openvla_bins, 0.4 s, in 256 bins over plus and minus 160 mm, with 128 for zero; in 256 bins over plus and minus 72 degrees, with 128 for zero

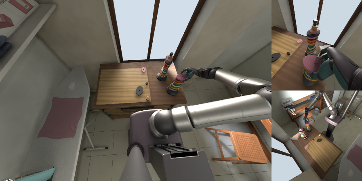R 412 -120 789, -42 44 79, -6 -88 46, 41, tips 16 10 125, 15 87 126, 7 45 63, -10 43 56, -22 42 51. Base. Camera 1712, 0 -46 -89

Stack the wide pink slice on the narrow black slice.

132 110 105 128 125 122 123 127 111 129 127 145 128 128 128 128 128 128 128 128 128 128 128 128 128
